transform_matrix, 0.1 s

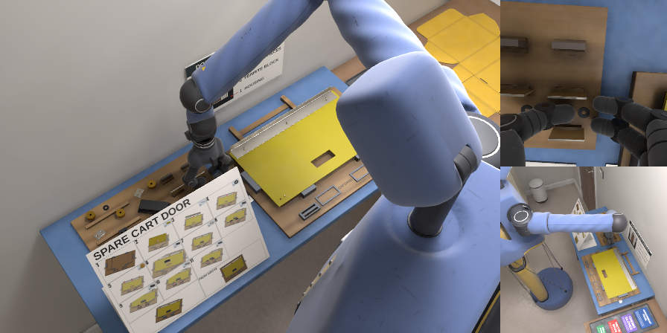R 695 -269 9, -1 -1 -100, -25 -97 1, 21, tips 0 -22 158, 15 21 160, -15 20 160. Base. Camera 17 407 1402, 36 -46 -81, -79 -62 1
matrix: 0.969 -0.247 -0.011 0.695 -0.247 -0.969 -0.007 -0.269 -0.009 0.009 -1.000 0.009; gripper: 0.021; thumb: 0.000 -0.022 0.158; index: 0.015 0.021 0.160; middle: -0.015 0.020 0.160
base: 0.000 0.000 0.000

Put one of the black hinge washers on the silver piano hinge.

matrix: 0.969 -0.247 -0.003 0.694 -0.247 -0.969 -0.006 -0.269 -0.002 0.007 -1.000 0.001; gripper: 0.020; thumb: 0.000 -0.022 0.159; middle: -0.015 0.021 0.160
